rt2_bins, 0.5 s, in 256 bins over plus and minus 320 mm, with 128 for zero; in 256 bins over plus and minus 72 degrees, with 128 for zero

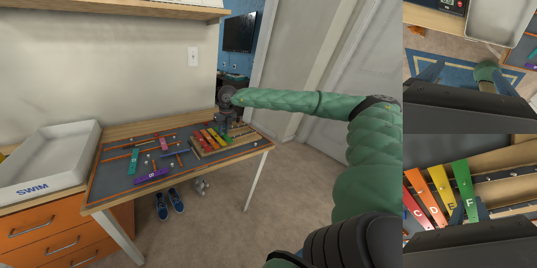R 654 -394 818, 0 0 -100, 0 -100 0, 27. L 590 484 1071, 0 0 -100, 0 -100 0, 110. Base. Head -24 34. Camera 139 -35 1226, 76 -33 -56, -40 -92 0

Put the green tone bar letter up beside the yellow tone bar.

0 128 128 128 128 128 128 170 128 128 128 128 128 128 0 128 128 128 128 128
